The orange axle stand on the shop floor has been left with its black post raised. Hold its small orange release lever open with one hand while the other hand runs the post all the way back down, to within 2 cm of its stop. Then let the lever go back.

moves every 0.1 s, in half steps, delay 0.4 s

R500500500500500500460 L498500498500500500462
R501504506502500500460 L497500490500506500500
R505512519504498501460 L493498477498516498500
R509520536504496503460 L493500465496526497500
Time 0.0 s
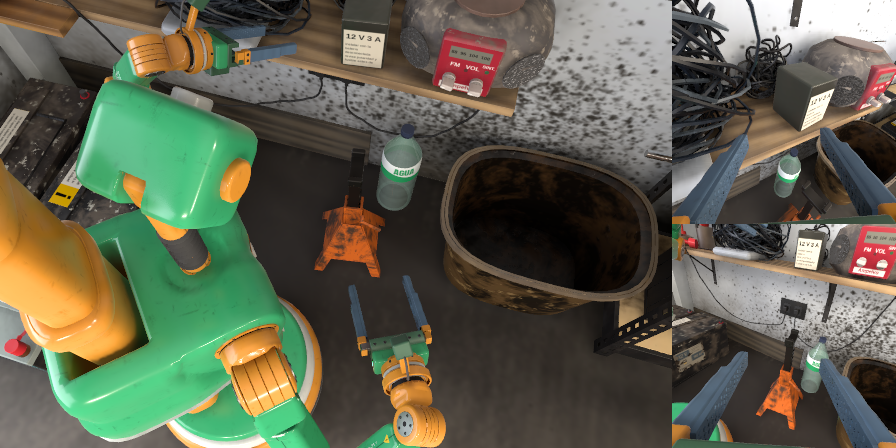C563 R520694325483528594598498518080e498713251 L476657426573537557567477429080e407676409

R513524548504494503468 L496502459496532497500
R515528555504494503500 L506502458498536498500
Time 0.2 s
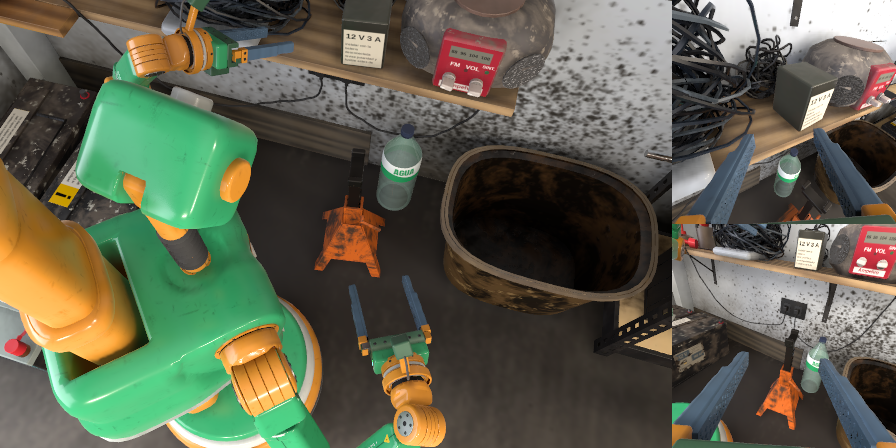C563 R520694325483528594598498518067e498713251 L476657426574537557566477429054e407676409

R516530559504494503500 L515502462500538498500
R515532563502494502500 L527500467502538498500
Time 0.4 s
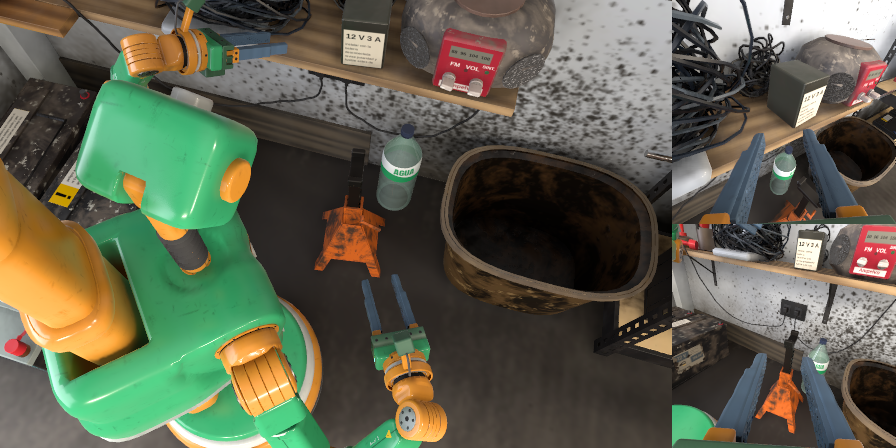C563 R521695328482526595598499519028e498714253 L475657423578537551561476425042e406677408

R517532569500494500500 L538500473504538499500
R514534575498494500500 L549500479506536499500
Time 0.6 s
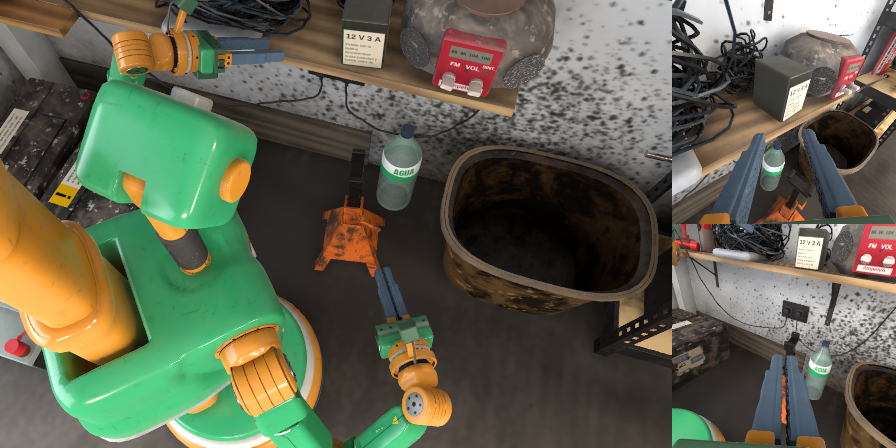C563 R523698333479525595598500522003e500715255 L475658419583537541552475418042e405680407

R515534581498494498500 L557500482508536501500
R514536585496494497500 L565496483511534506500
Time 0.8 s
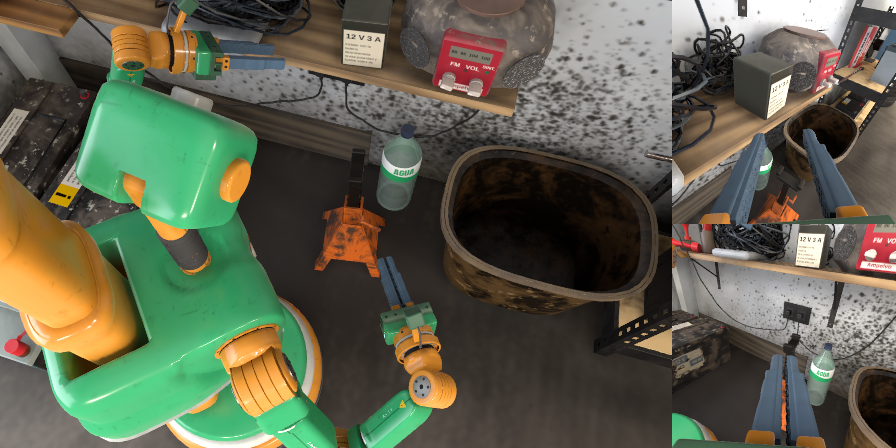C563 R525701339476523594597501524003e502716259 L477658415588537529540475412042e404682406

R514538589494494497500 L569490485515532510500
R513538591493496495500 L569484483516530514500
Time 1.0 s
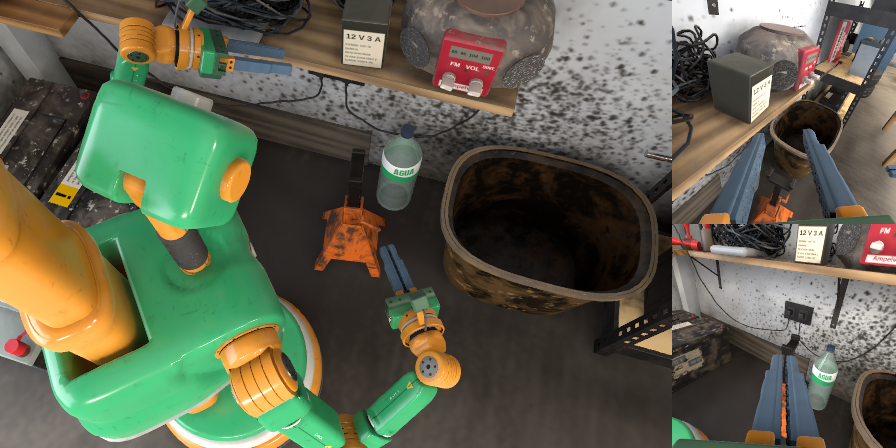C563 R526705347474523594596501527003e505717265 L482658413591536518527476407042e405683406

R513536593491500495500 L563478481518526517500
R512534589491502495500 L552472477519520523500
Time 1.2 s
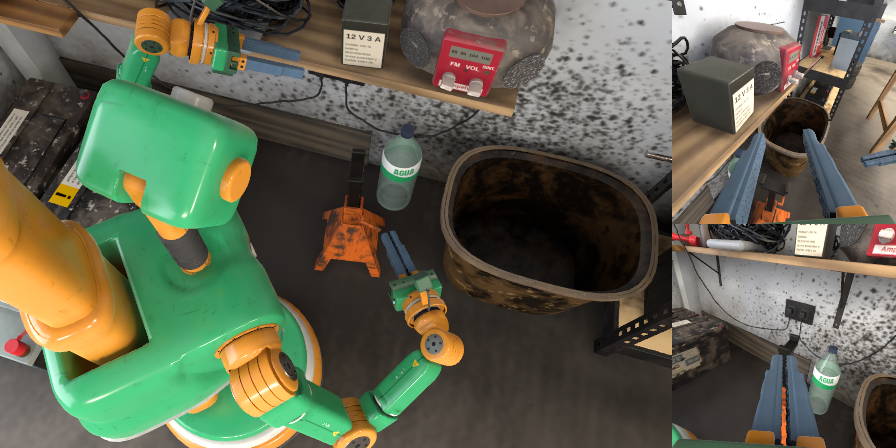C563 R528707353472524593596501529003e508717271 L487658411593537509518479404042e406681408

R508534584491504495500 L536466471518516527500
R508528570493506495500 L523464469515512524500
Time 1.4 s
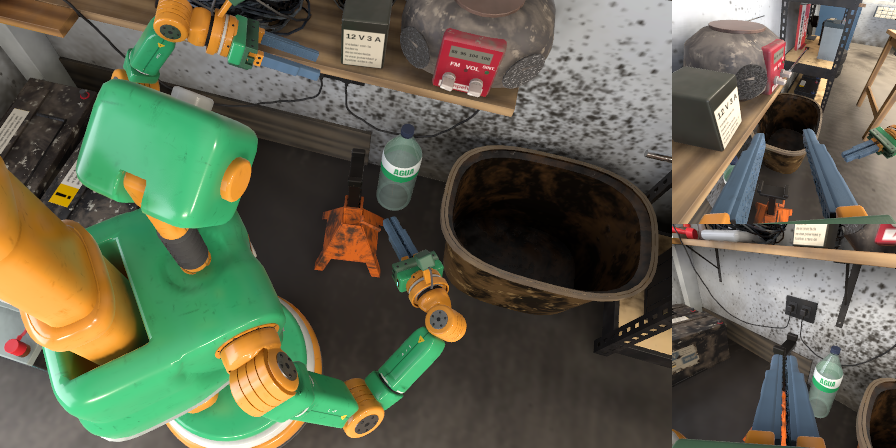C563 R530712365469526591595502532003e511716279 L496657410591542498505485401042e409675410

R507520551495506495500 L510470471511508520500
R504512531 L503478480508504513500e536464491
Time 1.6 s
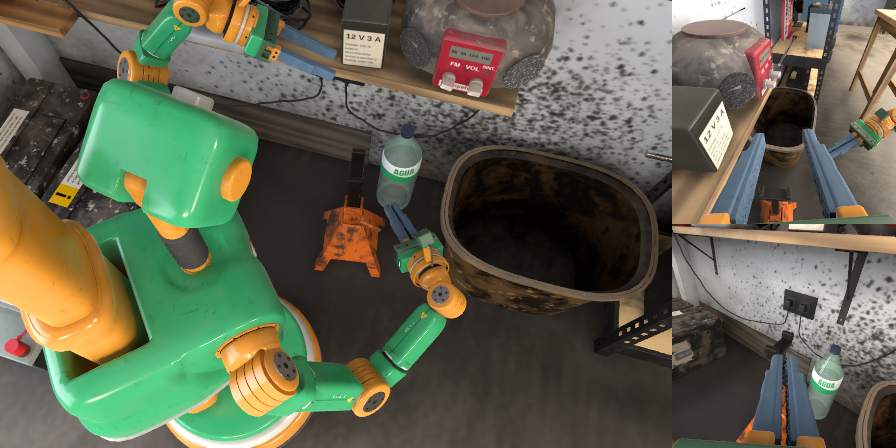C563 R531716375469529590595502532003e513714286 L502655408587548493496491400042e415667413

R500504512498504498500 L500490488
hold
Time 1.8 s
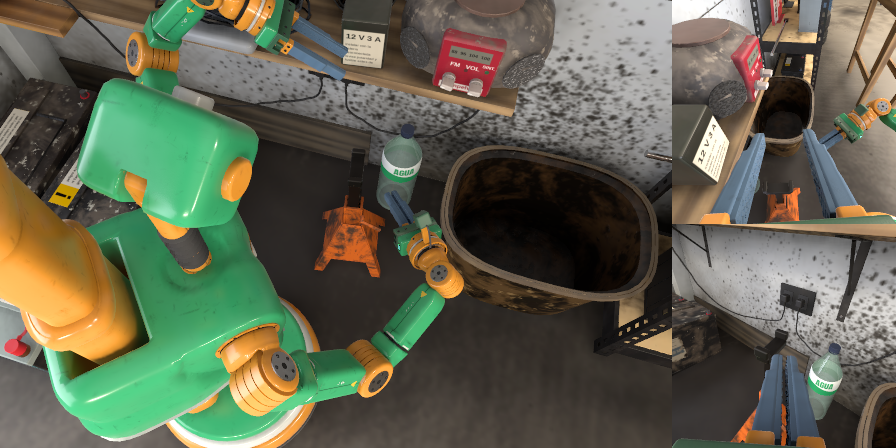C563 R532720384470532590595501531003e514712294 L506651404581558491491497400042e422658414

hold
R500500498
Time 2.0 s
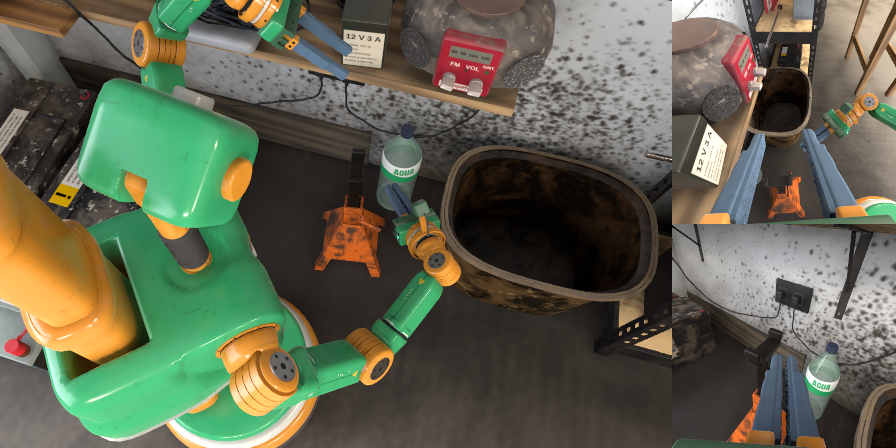C563 R533722388472534590595501530003e515710298 L507649402577564491489500401042e427651412

hold
hold
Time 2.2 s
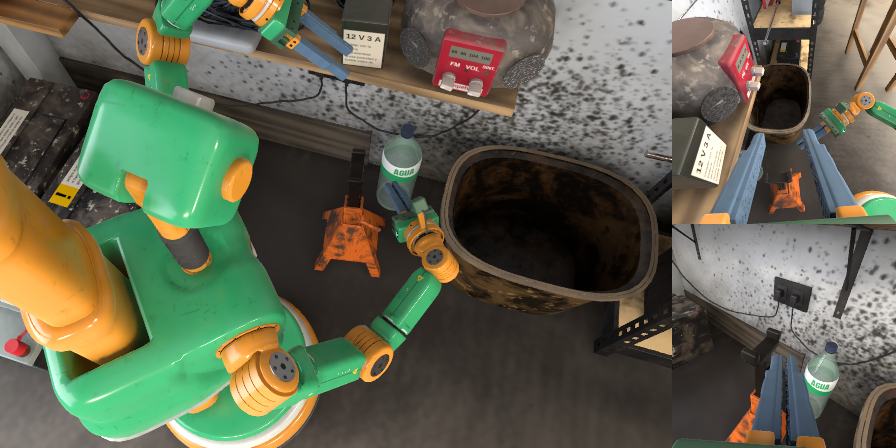C563 R533722389473535590596500529003e514710299 L507648401576565492489500401042e429649412

hold
hold
hold
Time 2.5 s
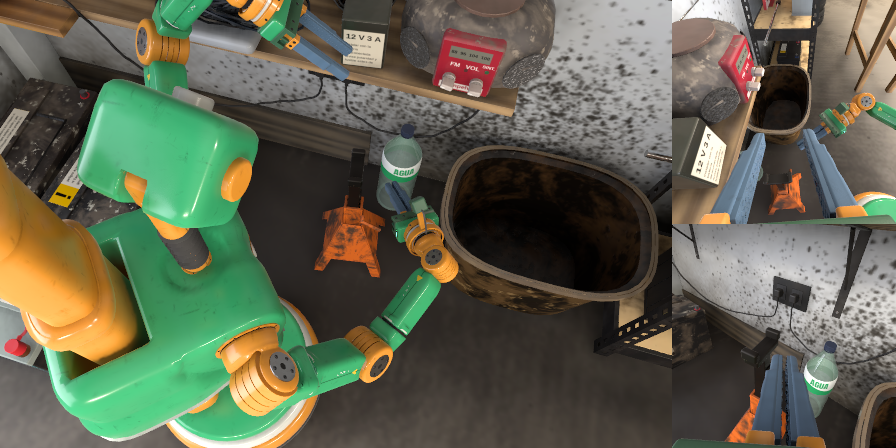C563 R533722389473535590596500528003e514710299 L507648401576564492489500401042e429649412

R500504498 L500504498
R500512498e497512506 L500512498e502512500
R498522500e497524506 L498520498e504522501
R498530500e499532504 L498528498e504530499
R500536498e500538502 L500536498e502536500
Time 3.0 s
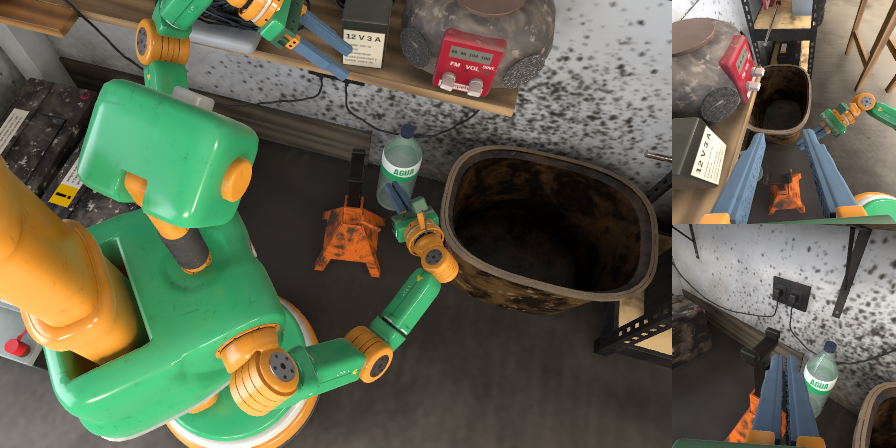C563 R533722389473535590596500528003e514710299 L507648401576564492489500401042e429649412

R500544498e500542502 L500544498e500542500
R500552498e500544502 L498552498e498548502
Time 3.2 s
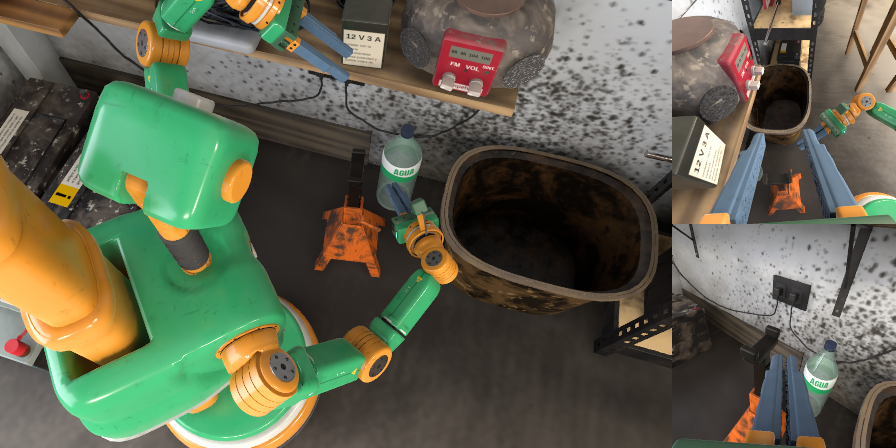C563 R533724389473535590596500529003e514711299 L507650401576564492489500401042e429650412

R498552498e500544502 L498552498e498548502
R498544500e500542500 L498546498e500544500
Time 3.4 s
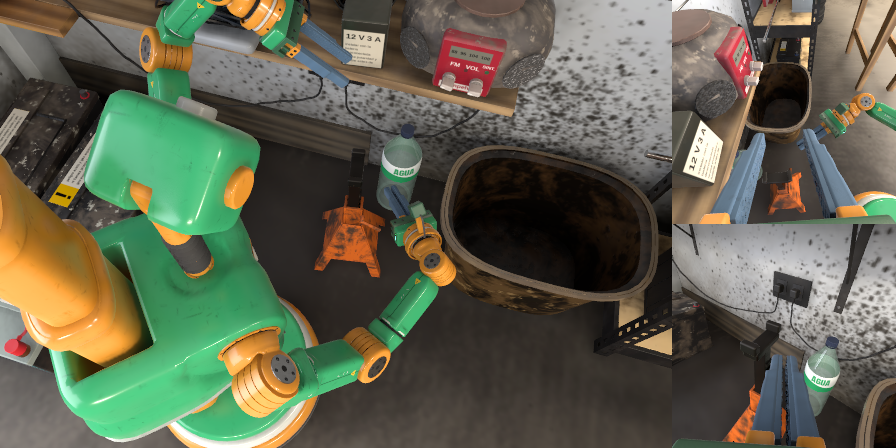C563 R533727389473535590596500529003e514714300 L507653401576564492489500401042e429654412

R500540500e502540502 L498542498e502542500
R500540498e502540502 L498540498e502540500
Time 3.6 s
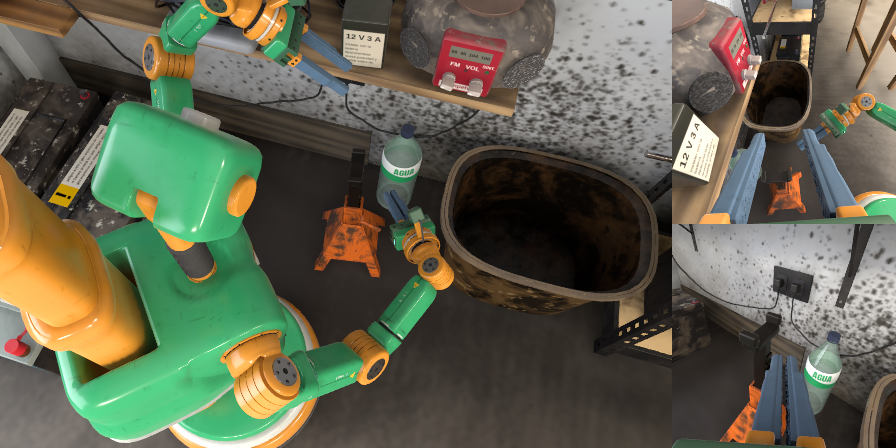C563 R533732389473535590596500529003e514719300 L507658401576564492489500401042e429658412

R500540498e500540502 L500540498e502540498
R500540498e500542500 L500540498e502540500
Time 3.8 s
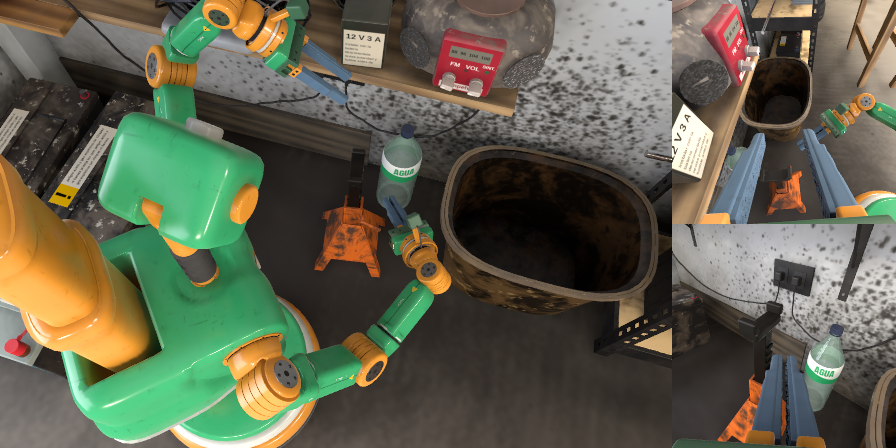C563 R533738389473535590596500529003e513723300 L507664401576564492489500401042e429663412

R500540500e502542500 L500540498e502540498
R498542500e502544500 L498542498e502542500
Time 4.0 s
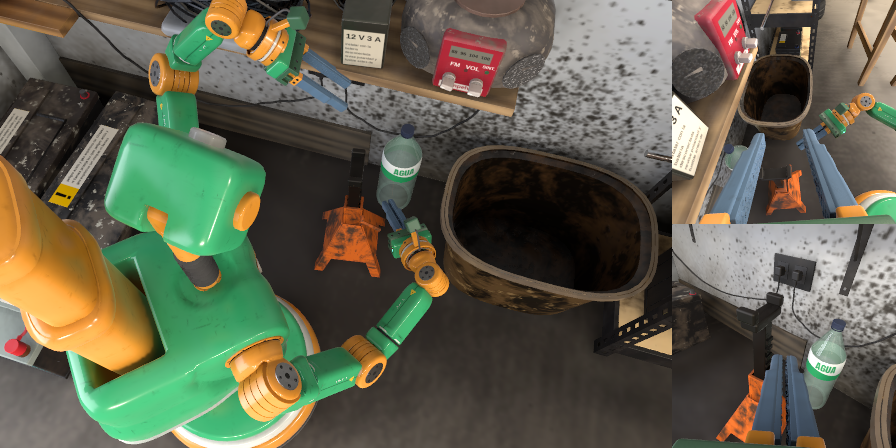C563 R533742389473535590596500528003e514728300 L507668401576564492489500401042e429668412

R498544498e500544502 L498544498e502544500
R498544498e500542502 L500544498e502544500
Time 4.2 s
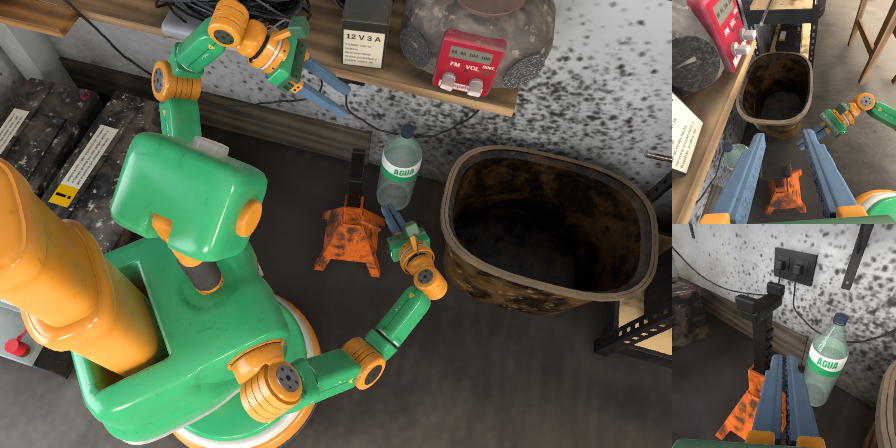C563 R533746389473535590596500528003e513732300 L507671401576564492489500401042e429672412

R500540498e502540502 L500540498e502540500
R500538498e502540500 L498538498e502540500
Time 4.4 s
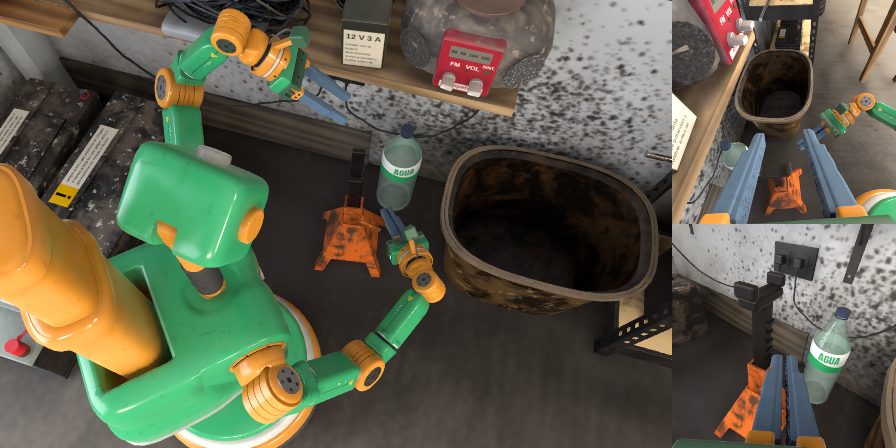C563 R533751389473535590596500528003e514736300 L507677401576564492489500401042e429677412

R500542500e500540502 L498542498e500542500
R500542500e500540502 L500542500e500542500
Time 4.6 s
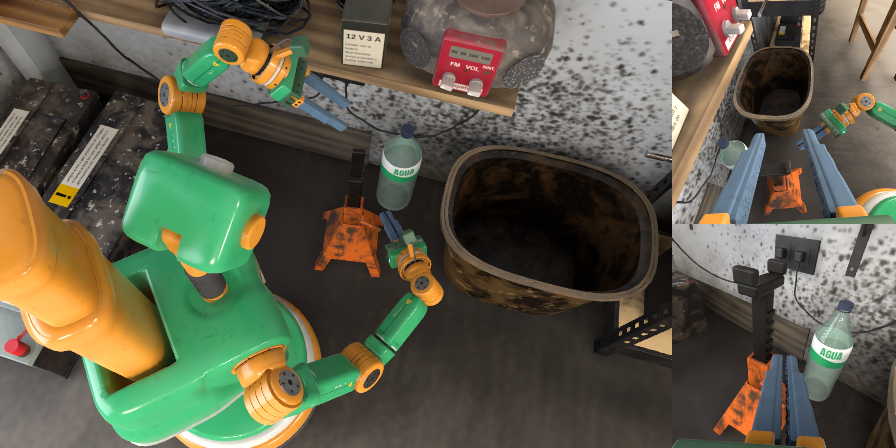C563 R533756389473535590596500528003e513741300 L507682401576564492489500401042e429681412

R500540500e502540500 L500540500e500540500
R500536498e502540500 L498538498e502538498
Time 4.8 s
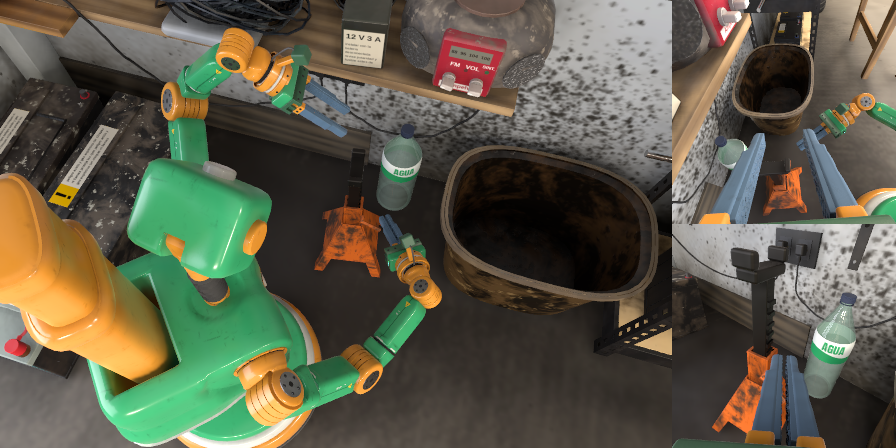C563 R533760389473535590596500529003e513746300 L507686401576564492489500401042e429686412

R498540498e500542500 L498540498e502542500
R498542500e500542502 L500542498e502542500
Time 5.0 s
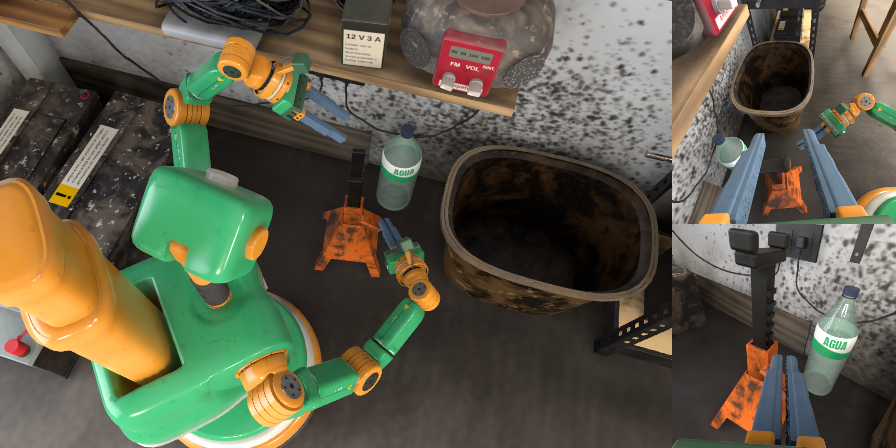C563 R533765389473535590596500528003e513750300 L507691401576564492489500401042e429690412

R500542500e500542502 L500544498e500542500
R500540498e500542502 L498542498e502542500
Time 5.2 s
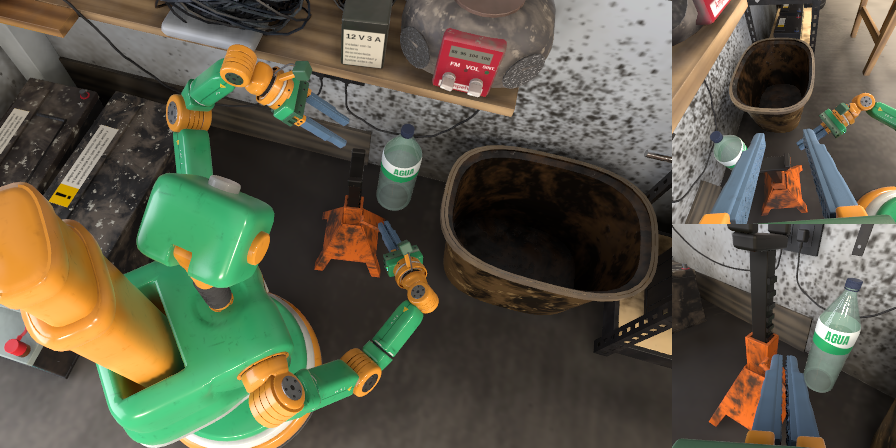C563 R533769389473535590596500528003e514754300 L507695401576564492489500401042e429694412

R500540498e500540500 L498538498e502540500
R500540500e502540500 L500538500e502538500
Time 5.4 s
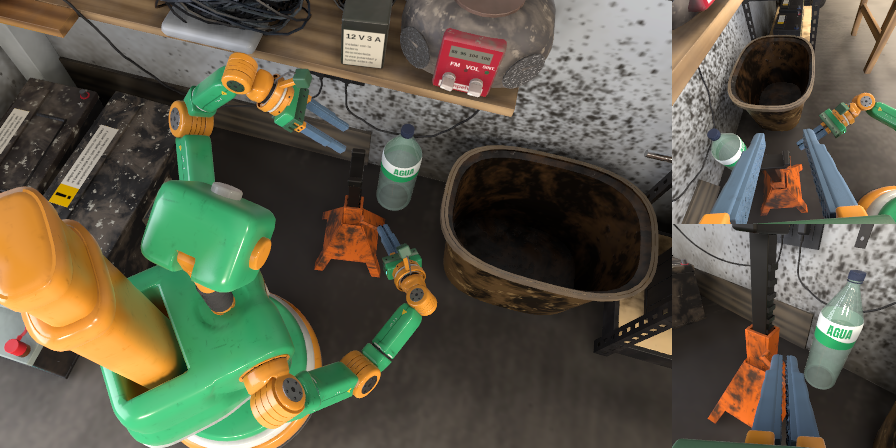C563 R533773389473535590596500528003e514759300 L507699401576564492489500401042e429699412

R500542500e502542500 L500542500e500540500
R498542500e500544500 L500542498e502542500
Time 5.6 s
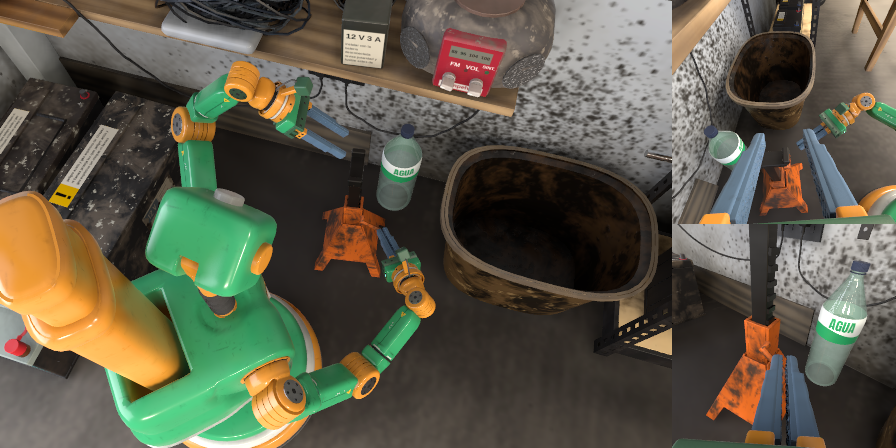C563 R533778389473535590596500528003e513763300 L507704401576564492489500401042e428703412

R498542498e500542500 L498542498e502542500
R500538498e500540500 L498540498e502540500
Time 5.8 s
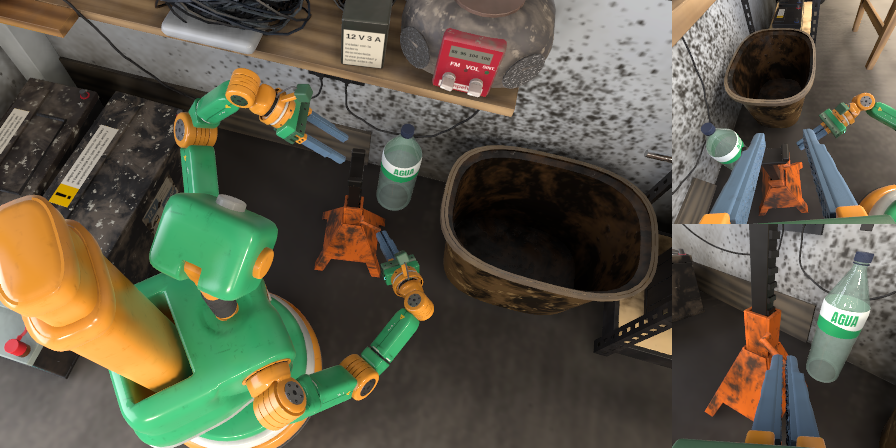C563 R533781389473535590596500528003e513767300 L507707401576564492489500401042e429708412

R500532500e502538502 L500534500e504536499
R500524500e504536503 L500524498e506528497
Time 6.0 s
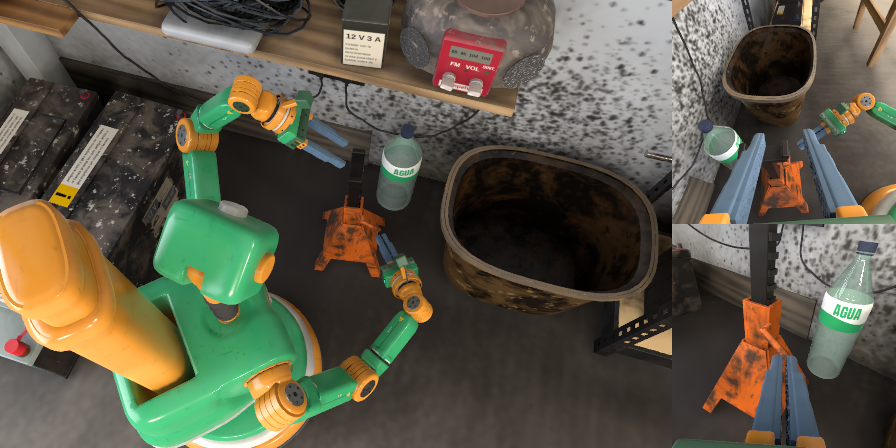C563 R533786389473535590596500528003e514772300 L507712401576564492489500401042e429712412

R500516500e502524500 L500514498e505518497
L500506498
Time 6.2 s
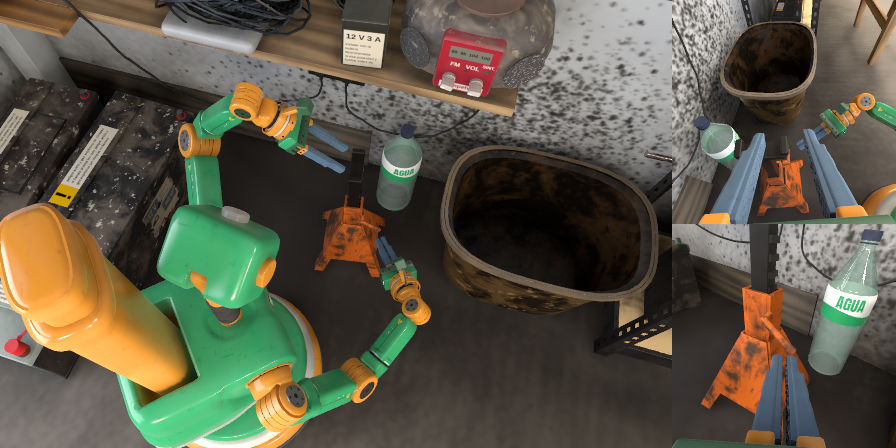C563 R533791389473535590596500528003e513776300 L507717401576564492489500401042e429716412

hold
hold
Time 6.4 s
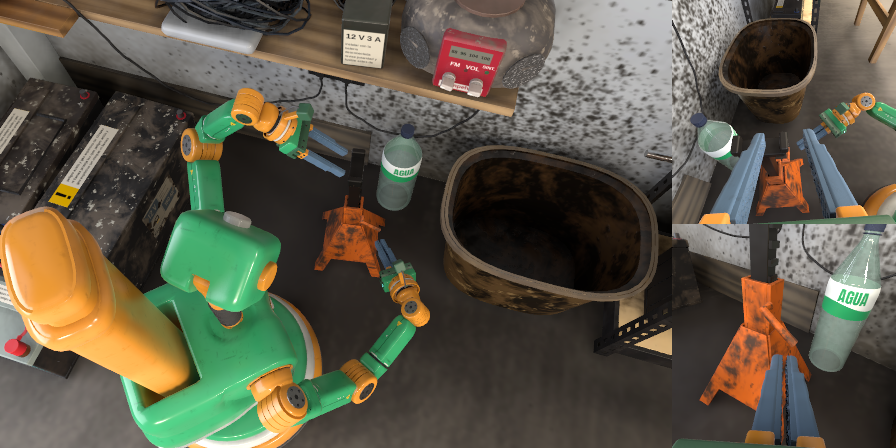C563 R533794389473535590596500529003e514780300 L507720401576564492489500401042e429720412

hold
R497508520 L516532500
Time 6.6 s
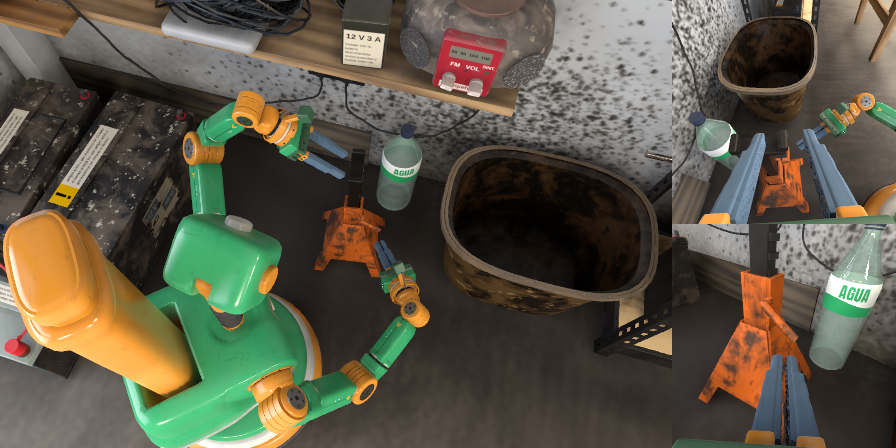C563 R533795389473535590596500528003e514783300 L507721401576565492489500401042e429723412

R494516542502502500500 L534564501
R491518551 L542578500
R489516547 L539570497
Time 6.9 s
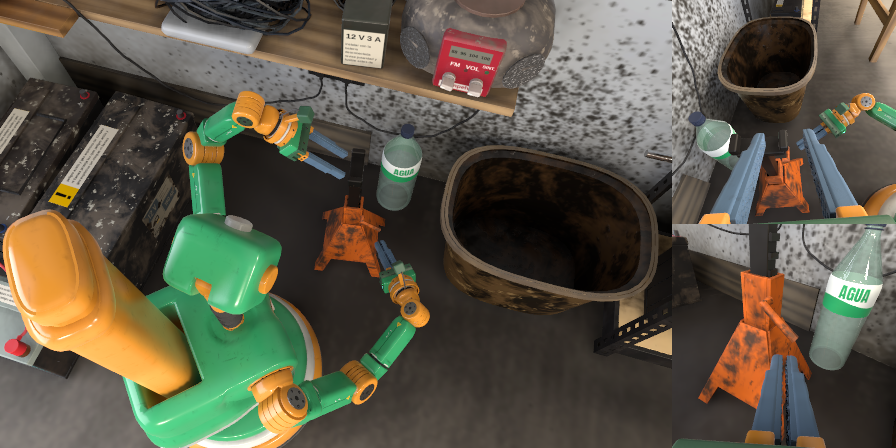C563 R533795389473535590596500528003e514783300 L507721401576564492489500401042e429723412

R491512537500502500500 L529552498
R493510523 L521534497
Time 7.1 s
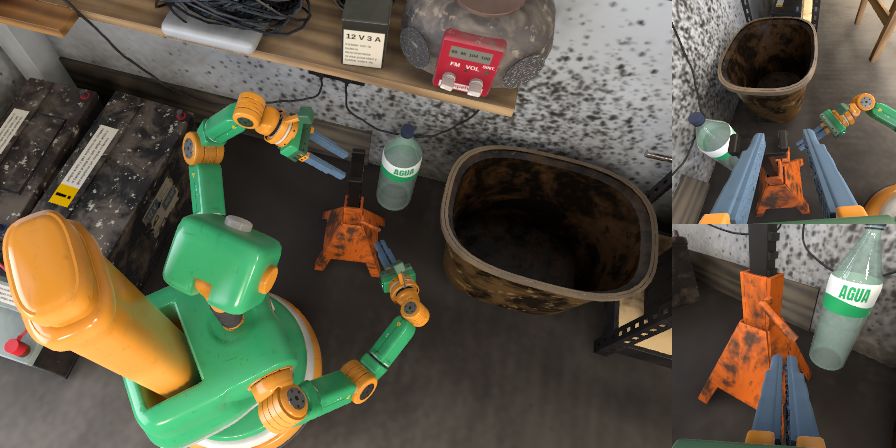C563 R533796391473535590596500528003e514783301 L508723401576564492489500401042e429724412

R496504512 L510518497
R499502504
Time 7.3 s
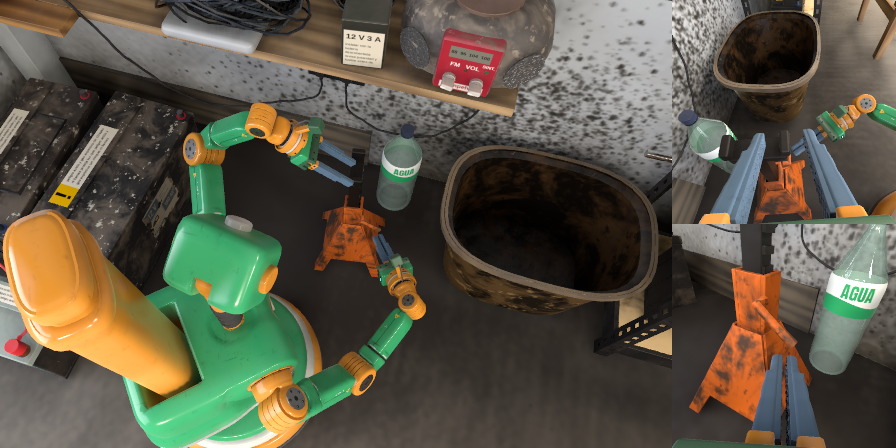C563 R532798396474534590596501528003e513781305 L513732401576564492489500401042e429727414

hold
L500510500497500504460
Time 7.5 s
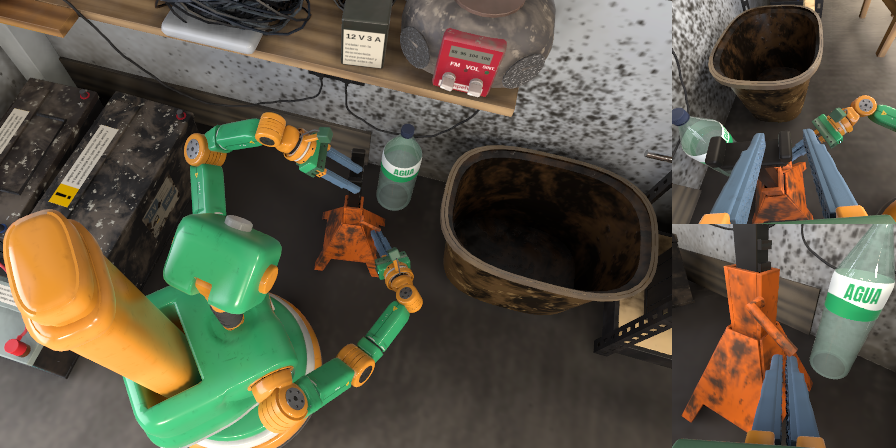C563 R531799400474534590596501527003e512779309 L516738401576564492489500401042e429729414

L500510500497500504460
L500510498499500504460
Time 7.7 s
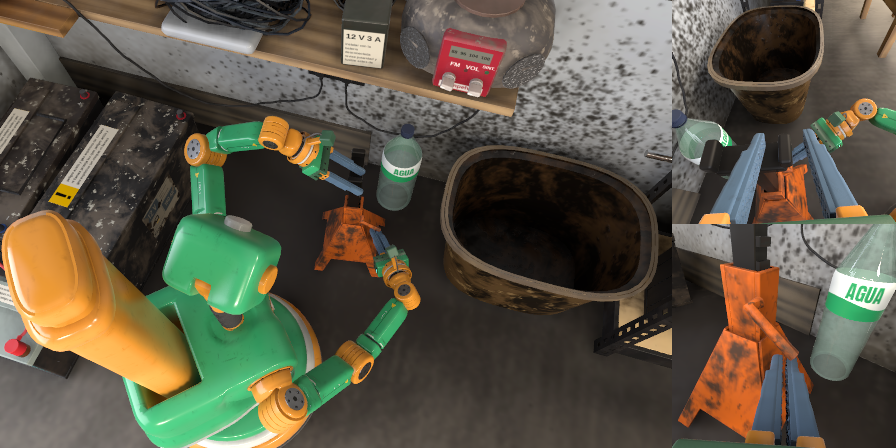C563 R531800402474534591596501527003e512778310 L517739401577564492489501401042e429729414

hold
L500510498497500504466
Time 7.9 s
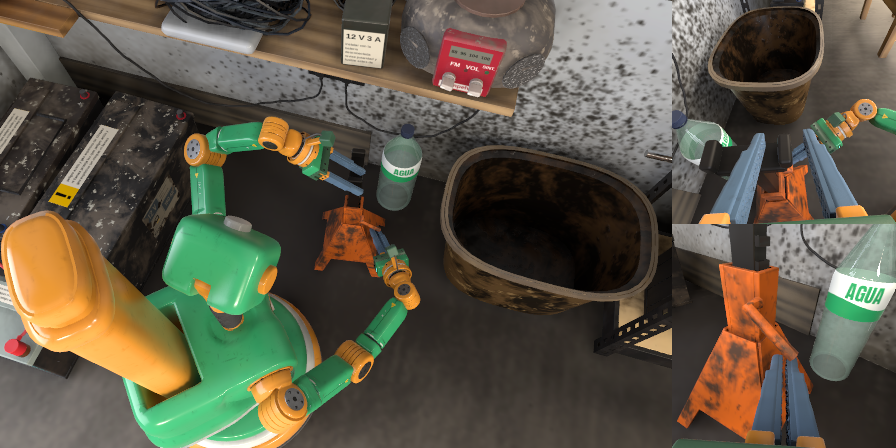C563 R531800402474534591596501527003e512778310 L517739401577563492489501401042e429729414

hold
hold
